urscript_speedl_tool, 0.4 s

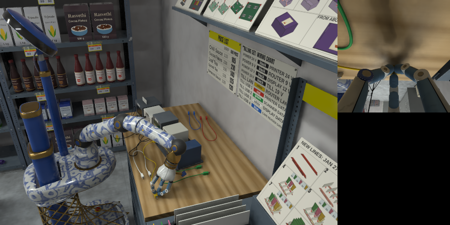R -64 915 949, -38 92 -13, -16 -20 -97, 7, tips 0 -8 147, 8 5 147, -15 9 146. Base. Camera 1790, -1 46 89, 100 2 0

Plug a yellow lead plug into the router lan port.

speedl(in_tool([0.001, 0.002, 0.003, 0.00, 0.00, 0.00]), a=5)
rq_move(244)
set_thumb([0.000, 0.000, 0.000])
set_index([0.000, 0.000, 0.000])
set_middle([-0.002, 0.000, 0.002])
set_base([0.000, 0.000, 0.000])
